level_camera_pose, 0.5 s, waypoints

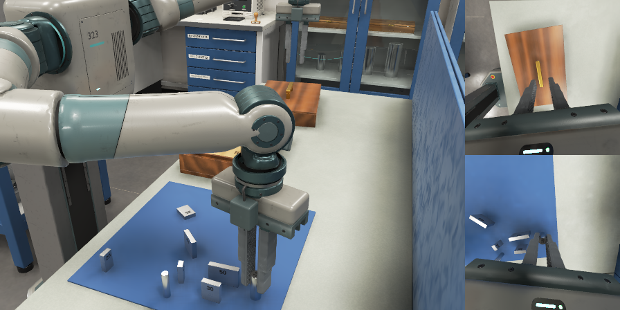R 36 448 470, 0 100 0, 81 0 -59, 17. L 198 320 1304, 0 100 0, 97 0 -23, 32. Base. Camera 484, 0 45 89, 100 0 0
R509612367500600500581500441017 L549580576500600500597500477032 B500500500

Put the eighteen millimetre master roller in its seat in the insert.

R509598377500600500581500441000
